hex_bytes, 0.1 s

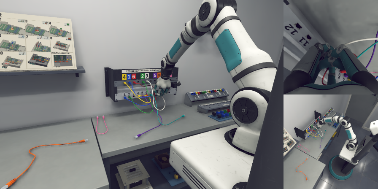R 144 291 1021, -7 92 39, -91 10 -39, 8, tips 0 0 139, -14 5 114, 7 14 141, -7 18 142, 21 7 89. Base. Camera 1308, 0 27 96, 100 -2 0

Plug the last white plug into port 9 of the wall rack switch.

7F58007F78007DC7F8FFF800800800800800800800800800800800800800800800800800800
